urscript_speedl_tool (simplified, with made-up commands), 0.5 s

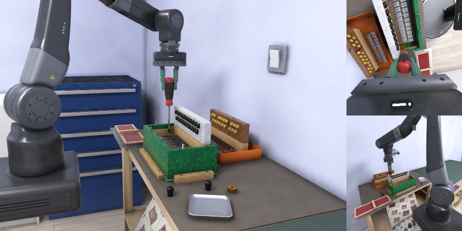R -13 150 1080, 0 100 0, -98 0 -18, 31. Base. Camera 387, 0 23 97, 100 -1 0

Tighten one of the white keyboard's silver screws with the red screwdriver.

speedl(in_tool([0.003, -0.001, -0.002, -0.01, -0.01, -2.01]), a=5)
rq_move(203)
set_base([0.000, 0.000, 0.000])
